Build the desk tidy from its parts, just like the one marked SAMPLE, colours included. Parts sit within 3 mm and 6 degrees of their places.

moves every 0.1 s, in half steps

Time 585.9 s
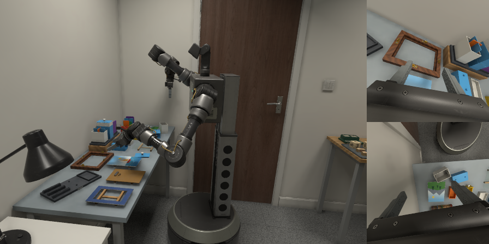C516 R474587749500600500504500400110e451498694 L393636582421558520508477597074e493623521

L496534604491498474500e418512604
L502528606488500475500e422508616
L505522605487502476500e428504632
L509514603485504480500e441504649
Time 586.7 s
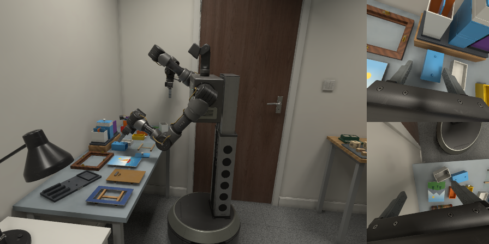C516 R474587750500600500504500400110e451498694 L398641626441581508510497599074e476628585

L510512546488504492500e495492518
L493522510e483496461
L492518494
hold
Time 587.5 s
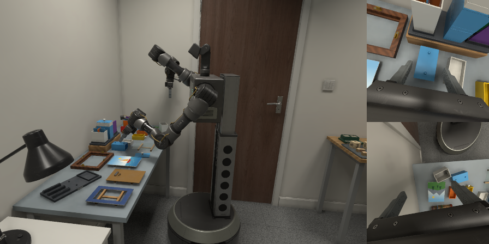C516 R474587749500600500504500400110e451498694 L397644629443582506510500599074e474626585

L499502497
L499500497
hold
hold
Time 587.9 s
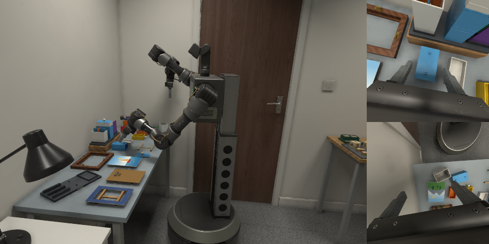C516 R474587749500600500504500400110e451498694 L397644629443582506510500599074e474626585

hold
L485530504
L472558505
L471558497
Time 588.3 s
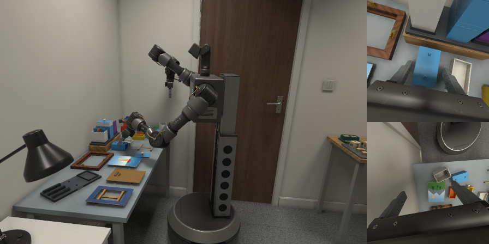C516 R474587749500600500504500400110e451498694 L393652629443582505510501599074e468622575

L480540498
L492520502
hold
hold
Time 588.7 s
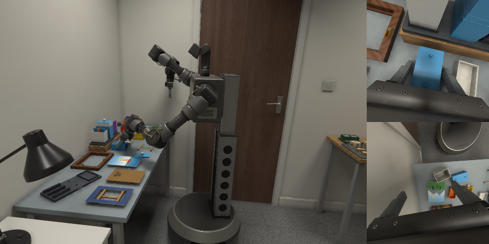C516 R474587749500600500504500400110e451498694 L392655629443582506510500599074e464619569

L498500499500500500495
hold
hold
L503498499500500500495
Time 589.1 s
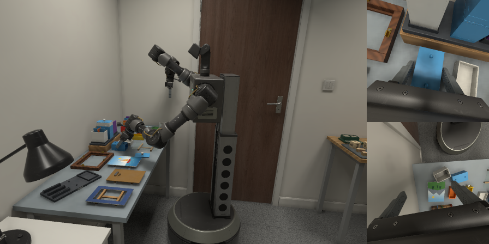C516 R474587749500600500504500400110e451498694 L391656629443582506510500599064e464619569

hold
L500500500500500500495
hold
L500500500500500500495
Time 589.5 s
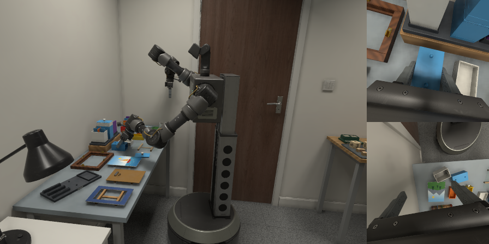C516 R474587749500600500504500400110e451498694 L391655629443582506510500599058e464619569

hold
hold
hold
L500500500500500500495
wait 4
L502498501
hold
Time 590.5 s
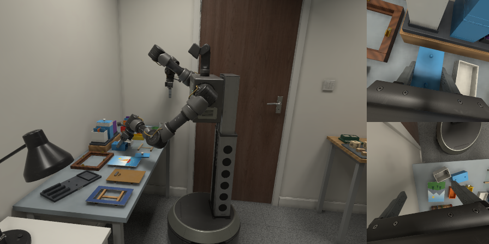C516 R474587749500600500504500400110e451498694 L392655629443582506510500599058e464619569

hold
hold
Le492492497
L499498502e478476490
Le466462486
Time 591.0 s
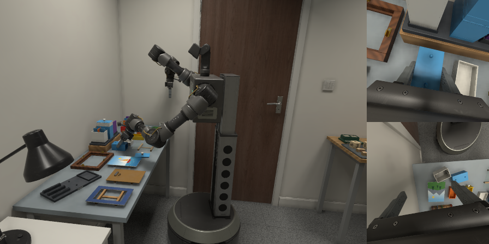C516 R474587749500600500504500400110e451498694 L392655630443582506510500599058e462617569

L500500500500500500500e461454485
Le463450487
Le462446488
Le464444489
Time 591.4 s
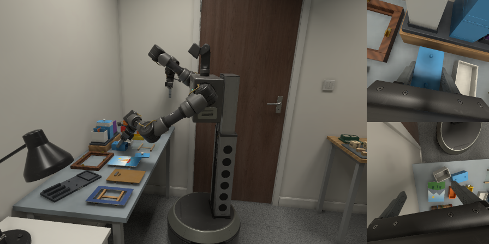C516 R474587749500600500504500400110e451498694 L392655630443582506510500599058e454606565

Le466442493
Le473450496
hold
hold
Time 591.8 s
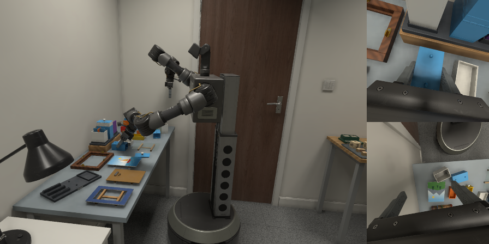C516 R474587749500600500504500400110e451498694 L391655630443582506510500599058e449596564

L501494498
L500462500
L498426499e480462508
L498404489e468430500
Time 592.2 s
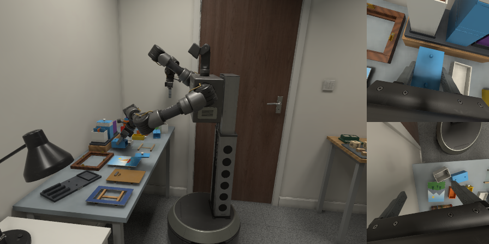C516 R474587749500600500504500400110e451498694 L391648629443582506510500599058e447593565

L494402474500502500500e465404480
L487418445498506499500e473398447
L482440417498508499500e488404416
L479466400500510500500e505422394
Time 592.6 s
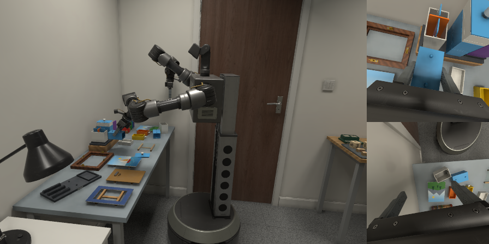C516 R474587750500600500504500400110e451498694 L389630619443582508514500599058e442573554

L477486396501510498500e519448392
L476496394501512498500e532476398
L477500396500512500500
L479500398500510500500
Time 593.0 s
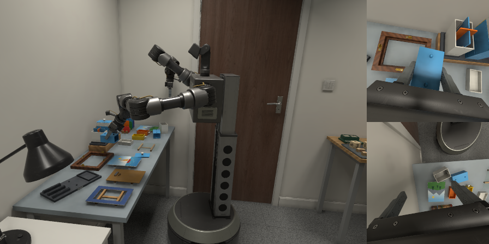C516 R474587749500600500504500400110e451498694 L384629596444582512522500598058e448566532

L477498396500510500500
L478498395500510500500
L478500395500510500500
L477500396500510500500
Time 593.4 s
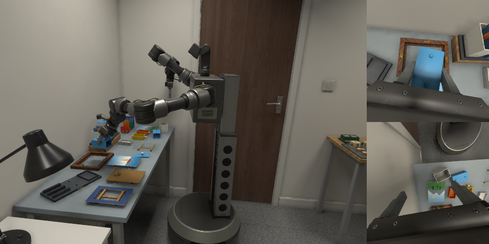C516 R474587749500600500504500400110e451498694 L379629573446582517529500596058e457566516

L477498396502510501500
L477498396501510503500
L477498396499510502500
L478500395500510500500
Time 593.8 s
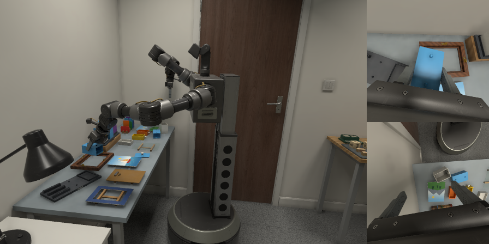C516 R474587749500600500504500400110e451498694 L374629550447582521537500593058e465565507

L477500396500510500500
L475500395498510499500
L477498396498510499500
L479504398500510500500
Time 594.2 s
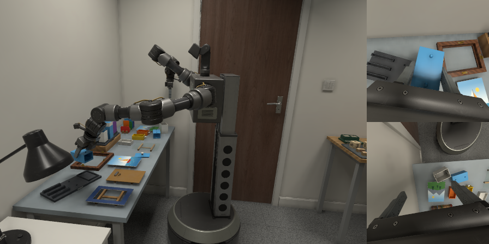C516 R474587749500600500504500400110e451498694 L369629528449582525544499590058e465563506

L478514402499508502500
L481542419499506502500
L488572440500504500500e448536576
L493582468498502499500e458548571
